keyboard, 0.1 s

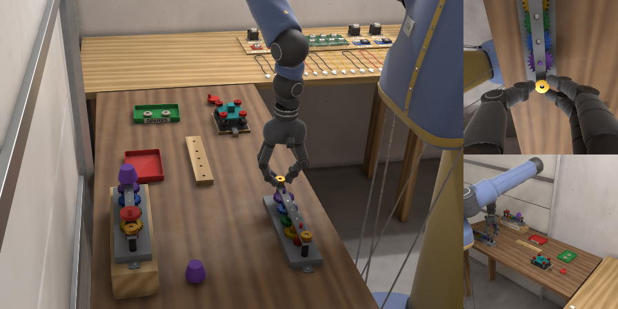R 149 821 1313, 0 100 0, -100 0 -5, 17, tips 0 -21 177, 15 19 178, -15 19 178. Base. Camera 915, 1 50 87, 100 -2 0

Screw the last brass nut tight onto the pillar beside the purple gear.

> a1 e10 x3 thumb 0 4 0 index 0 -1 0 middle 0 3 0
